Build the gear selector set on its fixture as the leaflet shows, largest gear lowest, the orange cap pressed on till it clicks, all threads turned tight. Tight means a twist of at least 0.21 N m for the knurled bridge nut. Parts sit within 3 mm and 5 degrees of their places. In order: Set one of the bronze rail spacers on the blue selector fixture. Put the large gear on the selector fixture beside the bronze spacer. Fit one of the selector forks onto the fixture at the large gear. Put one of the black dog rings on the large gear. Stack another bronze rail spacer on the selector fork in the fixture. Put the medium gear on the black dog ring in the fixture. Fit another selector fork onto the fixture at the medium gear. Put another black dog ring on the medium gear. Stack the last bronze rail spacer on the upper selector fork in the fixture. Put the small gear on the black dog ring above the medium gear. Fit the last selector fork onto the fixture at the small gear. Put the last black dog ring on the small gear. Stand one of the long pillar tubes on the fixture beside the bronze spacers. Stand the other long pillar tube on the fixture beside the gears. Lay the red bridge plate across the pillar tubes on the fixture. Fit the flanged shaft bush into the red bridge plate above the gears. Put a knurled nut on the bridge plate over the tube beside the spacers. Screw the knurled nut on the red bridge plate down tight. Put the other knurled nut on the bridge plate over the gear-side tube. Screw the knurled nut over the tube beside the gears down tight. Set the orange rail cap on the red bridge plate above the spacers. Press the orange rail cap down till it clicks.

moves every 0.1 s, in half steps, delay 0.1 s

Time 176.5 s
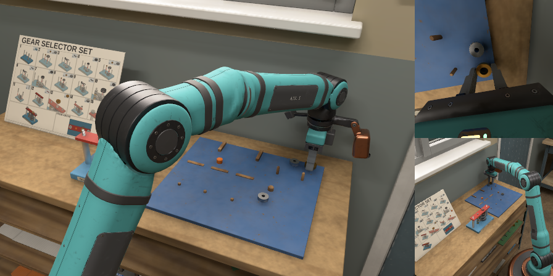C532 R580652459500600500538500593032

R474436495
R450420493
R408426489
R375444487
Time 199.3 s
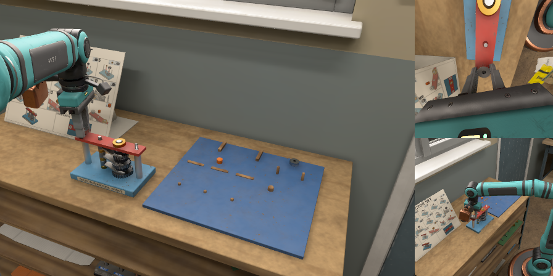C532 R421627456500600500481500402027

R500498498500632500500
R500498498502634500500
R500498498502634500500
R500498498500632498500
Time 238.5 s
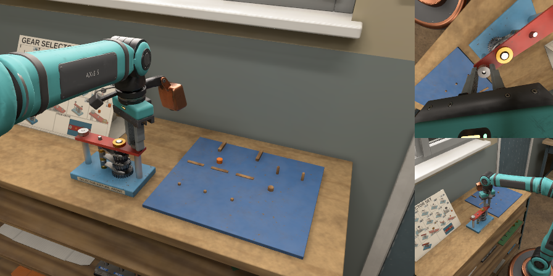C532 R459627441500600500432500574026

R500498498500534500500
R500498498500534500500
R500498498500526500500
hold
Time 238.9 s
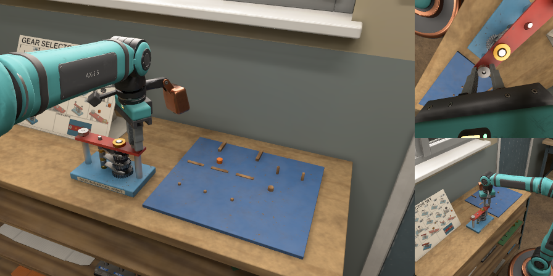C532 R459627441500600500447500585026

hold
hold
R502498499500522500500
R502498499500550500500
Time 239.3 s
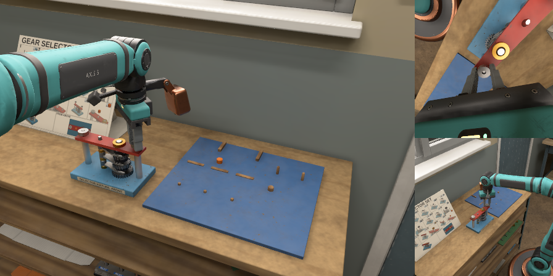C532 R459627441500600500451500587026

R502498499502586500500
R502498499500612500500
R502498499500628500500
R502498499500632500500
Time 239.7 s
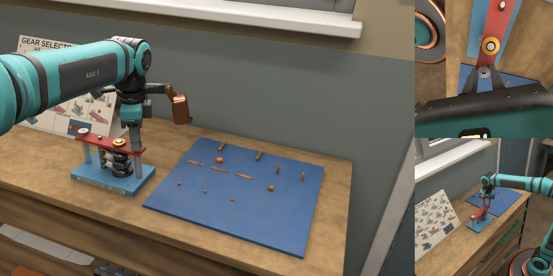C532 R459627441500600500501500600026

R502498499500632500500
R503498497500634500500
R503498497500634500500
R503498497500634500500
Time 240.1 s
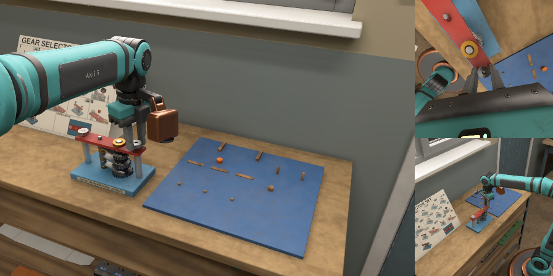C532 R459627441500600501573500568026

R503498497498620500500
R501498496500598500510
R501498496500566500508
R501498496500534500500
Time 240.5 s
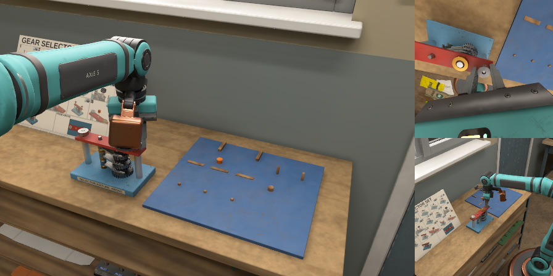C532 R459627441500600501600500506036

hold
hold
R499498498500484500500
R499498498500460500500
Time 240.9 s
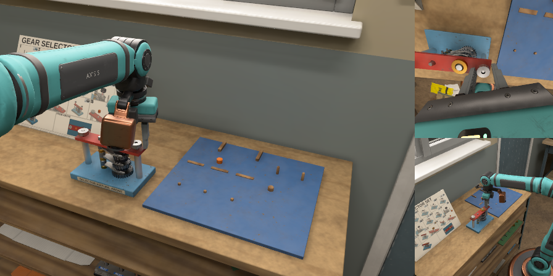C532 R460627441500600500600500496034

R499498498500426500500
R500498500500396500500
R500498500500378500500
R500498498500370500500
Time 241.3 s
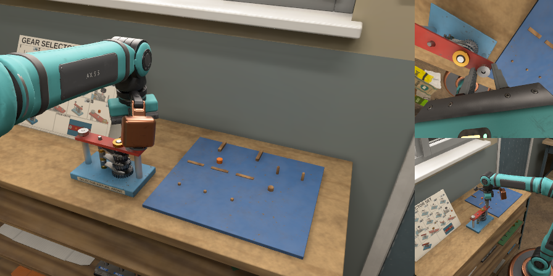C532 R460627441500600500591500542034

R499498498500368500500
R499498498500368498500
R499498498502368499500
R499498498502368499500
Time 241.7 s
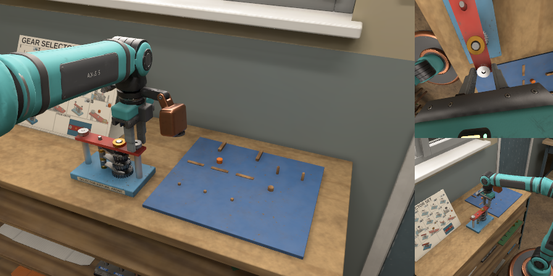C532 R459627441500600500533500594034

R500498498500368500500
R500498498500368500500
R500498498500368500500
R499498498502368500500
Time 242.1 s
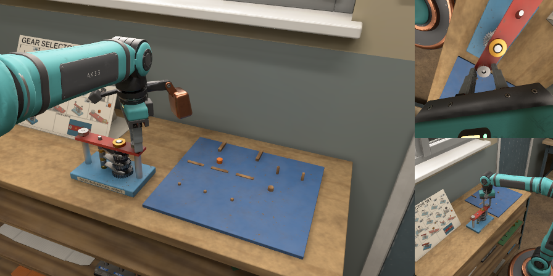C532 R460627441500600500454500589034

R499498498502368500500
R499498498502368500500
R500498498500368500500
R500498498500368500500
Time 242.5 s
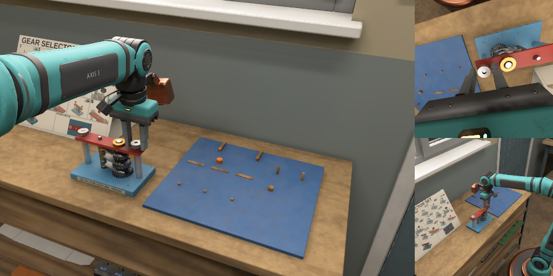C532 R459627441500600500404500528034

R500498500500368500500
R498498500502368500500
R499496498502368500500
R499498498502366500500
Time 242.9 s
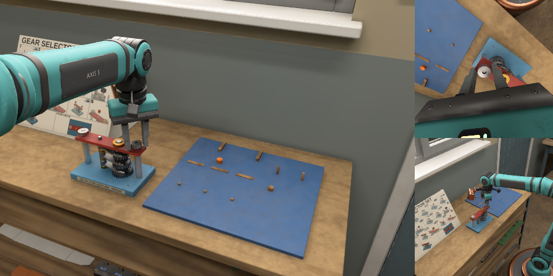C532 R459627441500600500413500450034

R500498498500366500500
R500498498500368500500
R500498498500368500500
R499498498500368500500
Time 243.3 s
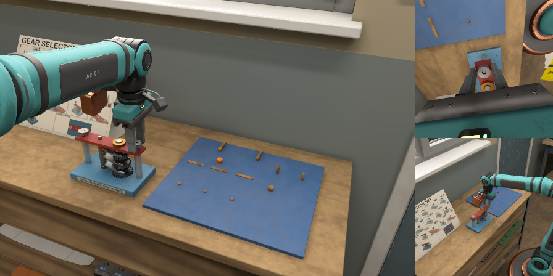C532 R460627441500600501477500403034

R499498498500368500500
R500498498500368500500
R500498498500374500500
R500498500500392498500
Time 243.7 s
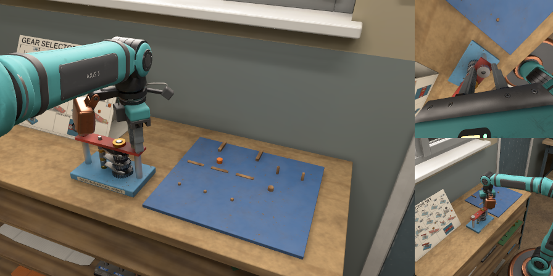C532 R460627441499600501554501416034

R498498500500418498486
R499498498500454498500
R501498496498480500500
hold
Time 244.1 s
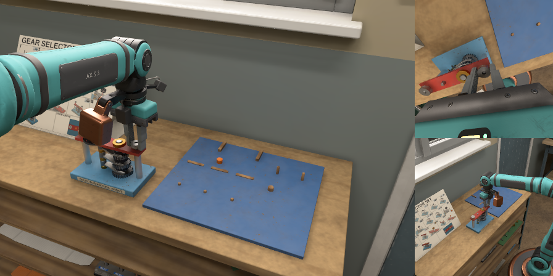C532 R459627441500600501586501450027

R501498496498500500491
R501498496500502500500
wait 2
R500498498500526500500
R499498498500552500500
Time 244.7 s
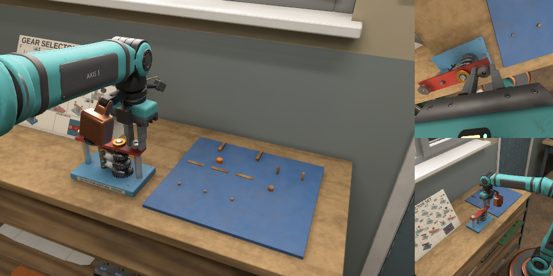C532 R459627441499600500587501450027

R499498498500588500500
R499498498500612500500
R500498498500628500500
R499498498500632500500
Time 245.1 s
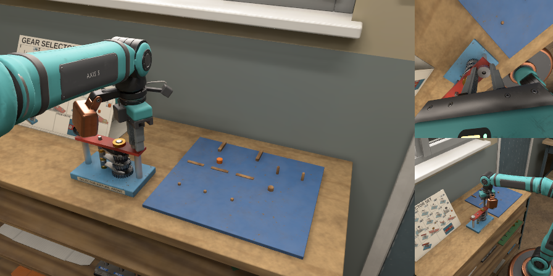C532 R459627441500600500549500413027

R499498498500632500500
R499498498500632500500
R499498498500634502500
R498498500500634502500
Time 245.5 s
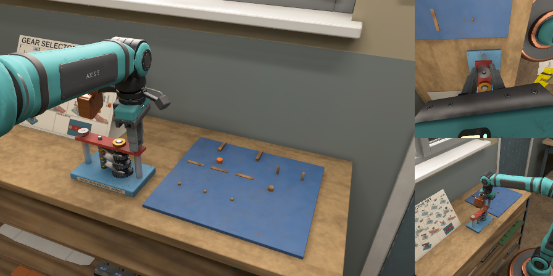C532 R459627441500600500471500404027

R500498500500632500500
R500498500500632500500
R500498500500632500500
R500498500502634500500
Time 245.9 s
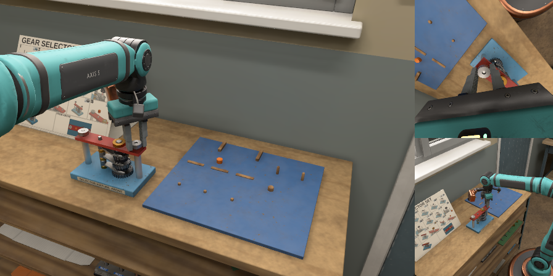C532 R459627441500600500410500456027

R500498500500632500500
R500498500500632500500
R500498500500632500500
R500498500500632498500
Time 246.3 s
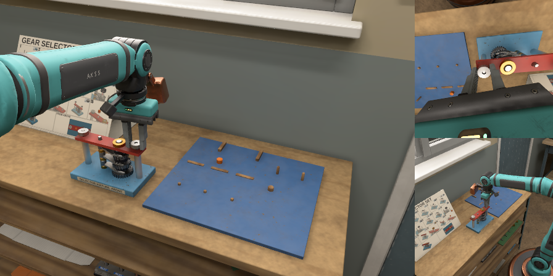C532 R459627441499600500406499535027

R502498500500632498500
R502498500500632498500
R502498500500634498500
R502498500500634498500
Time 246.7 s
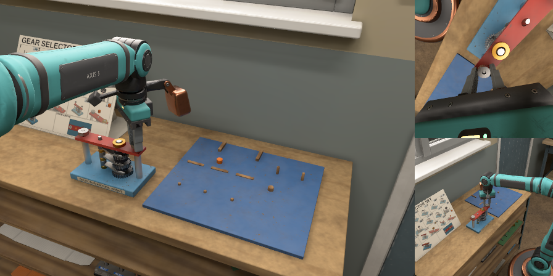C532 R459627441499600500460499592027

R502498499500632500500
R502498499500632500500
R502498499498632500500
R502498499498632500500
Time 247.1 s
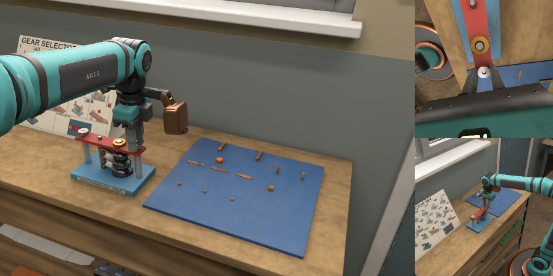C532 R459627441500600501539499592027

R502498499498632500500
R500498498500632500500
R500498498500620500500
R500498498500600502510
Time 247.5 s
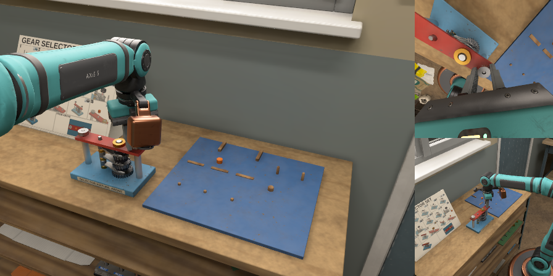C532 R459627441500600501594500535027

R500498498500568502508
hold
R500498498500496500500
R500498498500462500500
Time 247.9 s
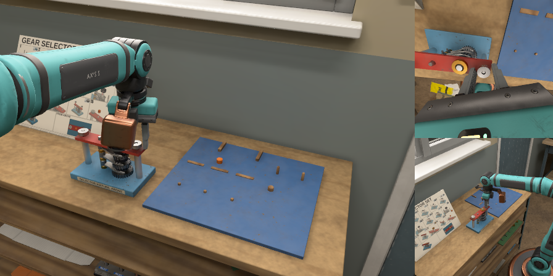C532 R459627441500600500600500497035

R499498498500426500500
R499498498500396500500
R499498498500376498500
R500498498500370498500
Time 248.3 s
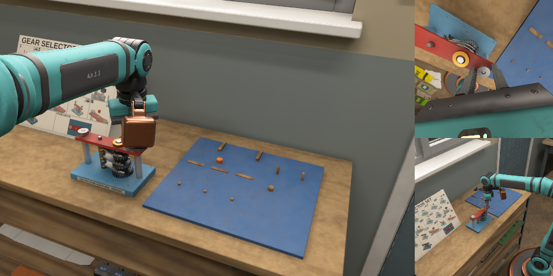C532 R459627441499600500591501542035

R499498498500368498500
R499496498500368500500
R499496498500368500500
R500498498502368500500
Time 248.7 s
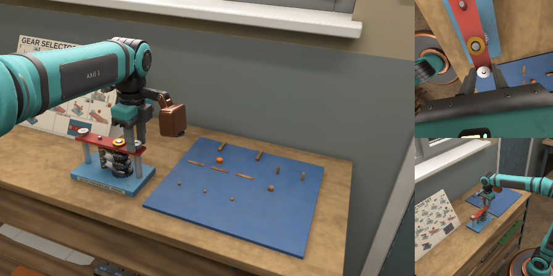C532 R459627441500600500533500595035

R500498498502368500500
R500498498502368500500
R499498498500368498500
R498498500500368498500
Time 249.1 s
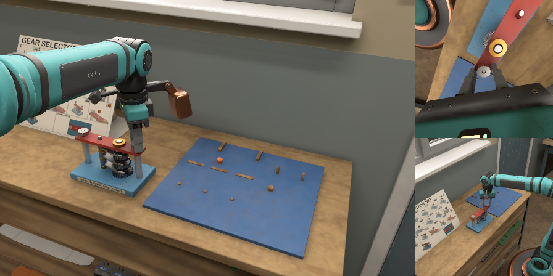C532 R460627441500600500454500589035

R499498498500368500500
R500498498502368500500
R500498498502368500500
R500498498502368500500
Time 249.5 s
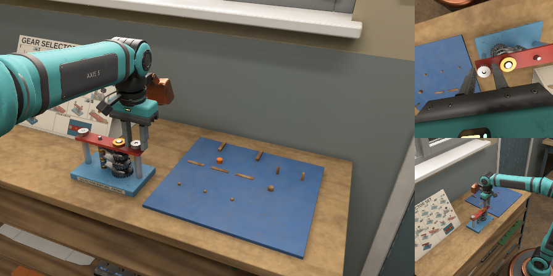C532 R459627441500600500404500528035

R499498498500368500500
R499498498500368500500
R499498498500368500500
R500496498500368500500
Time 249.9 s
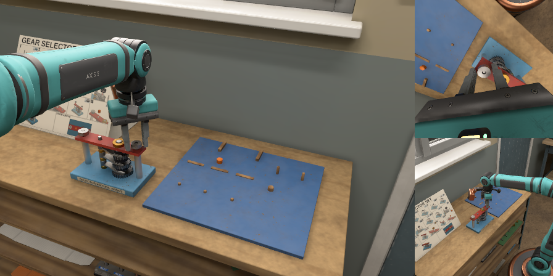C532 R459627441500600500413500450035

R500498500500368500500
R500498500500366500500
R498498500500366500500
R499498498500368500500
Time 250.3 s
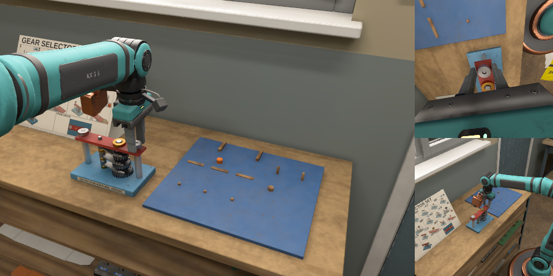C532 R459627441500600501477501403035

R500498498500368500500
R500498498500368500500
R500498498500374500500
R499498498500392500500
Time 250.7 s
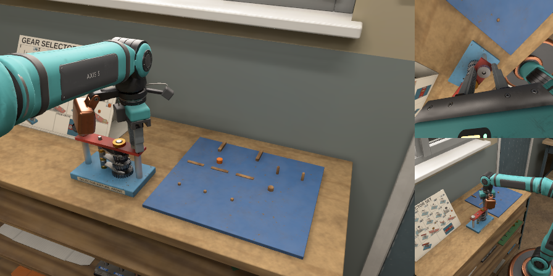C532 R459627441500600501555501416035

R499498498500418498485
R499498498500454498500
R500498498
R500498498498496500500
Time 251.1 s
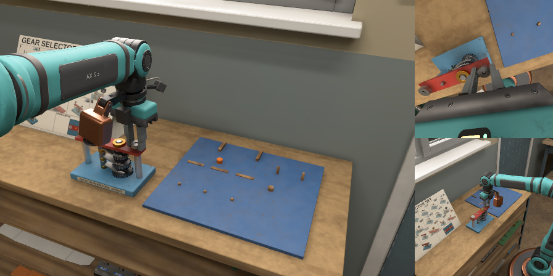C532 R459627441500600501586501450026

R500498498498500500492
hold
hold
R500498498500524500500
R500498498500552500500
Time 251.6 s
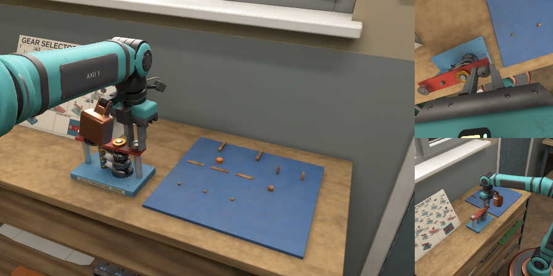C532 R459627441500600500587500450026

R500498498500588500500
R500498498500612500500
R500498498500628500500
R500498498500632500500
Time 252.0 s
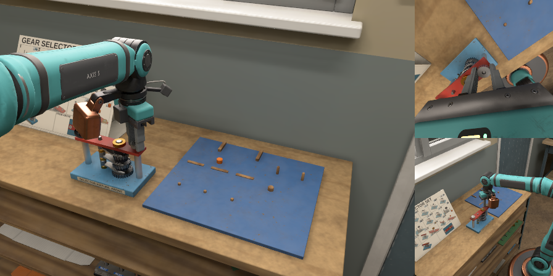C532 R459627441500600500557500418026

R500498498500632500500
R500498498500632500500
R500498498500632500500
R500498498500632500500
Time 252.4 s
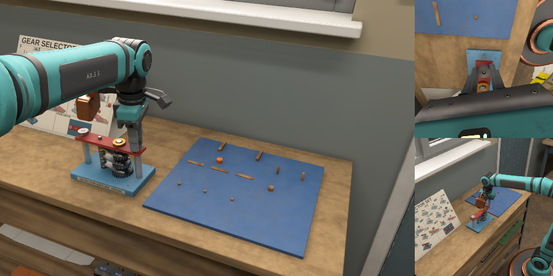C532 R459627441500600500480500402026

R500498500500632500500
R500498500500632500500
R500498500500632500500
R500498500500632500500
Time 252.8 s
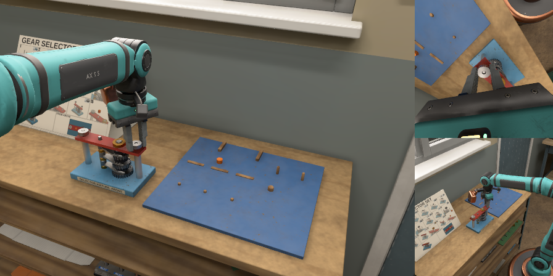C532 R459627441500600500415500447026

R500498500500634500500
R500498500500634500500
R500498500500632500500
R500498500500632500500
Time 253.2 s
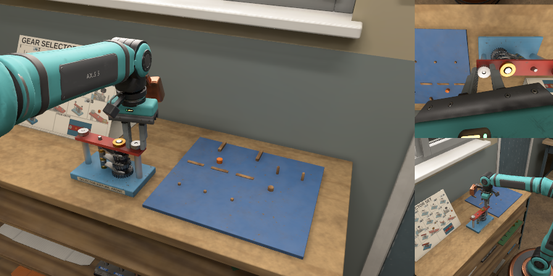C532 R459627441500600500403500525026

R500498500500632500500
R500498500500634500500
R500498500500632500500
R500498498500632500500
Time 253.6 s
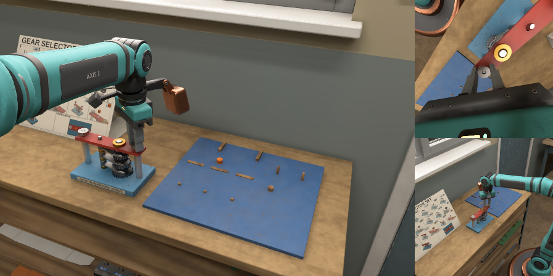C532 R459627441500600500452500588026

R500498498500632500500
R500498498500632500500
R500498498500632500500
R500498498500632500500
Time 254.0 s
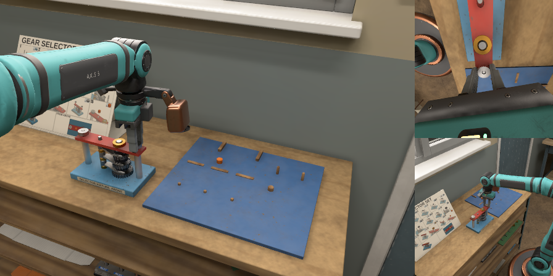C532 R459628441500600500530500595026

R500498498500634500500
R500498498500634500500
R500498498500620500500
R500498498500600500510
